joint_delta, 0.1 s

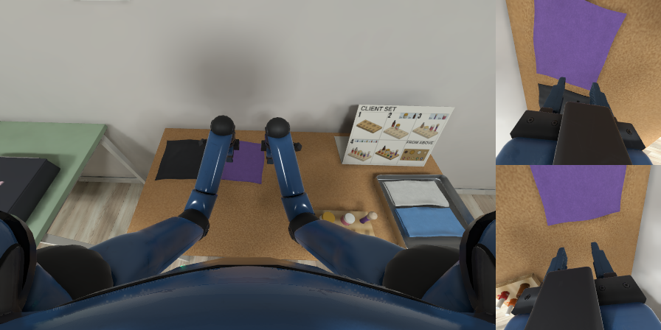R joints -15 20 100 -4 -109 -73, 563 -97 162, 21 -2 -98, 98 -6 21, 48. L joints -17 22 97 -3 -107 -77, 572 79 162, 21 -1 -98, -98 5 -21, 49. Torso joints 715. Base. Head 0 58. Camera 99 2 827, 53 0 -85, 0 -100 0

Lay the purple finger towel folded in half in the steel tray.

R502499503501500499500 L498500501498499501500 B504531500 E500500
